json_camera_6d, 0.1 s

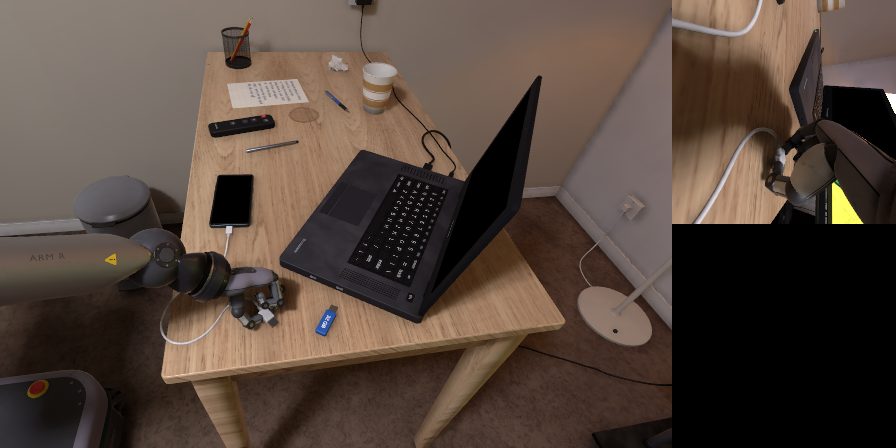R -102 143 583, 31 86 39, 68 -49 54, 6, tips 14 25 90, 15 50 92, 6 37 54, -8 35 48. Camera 522, 7 -71 -71
{"arm": {"position": [-0.102, 0.143, 0.583], "rotation": [-0.662, -0.098, 0.743, 0.680, -0.493, 0.542], "gripper": 0.006, "thumb": [0.014, 0.025, 0.090], "index": [0.015, 0.050, 0.092], "middle": [0.006, 0.037, 0.054], "ring": [-0.008, 0.035, 0.048]}}

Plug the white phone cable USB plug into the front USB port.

{"arm": {"position": [-0.104, 0.141, 0.585], "rotation": [-0.795, 0.029, 0.605, 0.461, -0.619, 0.636], "gripper": 0.002, "thumb": [0.014, 0.028, 0.089], "index": [0.015, 0.047, 0.090], "middle": [0.006, 0.037, 0.056], "ring": [-0.008, 0.035, 0.050]}}
